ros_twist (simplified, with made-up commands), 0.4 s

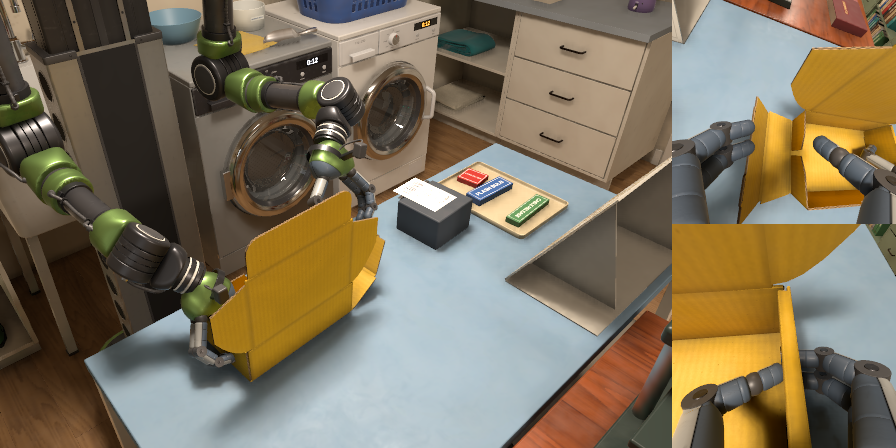R 537 -110 15, 65 -2 -76, 5 -100 6, 4, tips 0 -7 126, 12 14 129, -12 13 129. L 499 170 138, 63 -16 -76, 3 -97 23, 59, tips 0 39 137, 12 -38 138, -12 -38 138. Base. Camera 1108 -376 737, -62 52 -59, 65 76 -1

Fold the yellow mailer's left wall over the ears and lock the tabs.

right_twist: {linear: {x: 0.000, y: 0.000, z: 0.000}, angular: {x: 0.00, y: 0.00, z: 0.00}}
right_gripper: {position: 0.000}
right_thumb: {thumb_x: 0.000, thumb_y: 0.000, thumb_z: 0.000}
right_index: {index_x: 0.000, index_y: 0.000, index_z: 0.000}
right_middle: {middle_x: 0.000, middle_y: 0.000, middle_z: 0.000}
left_twist: {linear: {x: -0.011, y: 0.134, z: -0.045}, angular: {x: -0.42, y: 0.37, z: -0.08}}
left_gripper: {position: 0.060}
left_thumb: {thumb_x: 0.000, thumb_y: 0.000, thumb_z: 0.000}
left_index: {index_x: 0.000, index_y: 0.000, index_z: 0.000}
left_middle: {middle_x: 0.000, middle_y: 0.000, middle_z: 0.000}
cmd_vel: {linear: {x: 0.000, y: 0.000}, angular: {z: 0.000}}
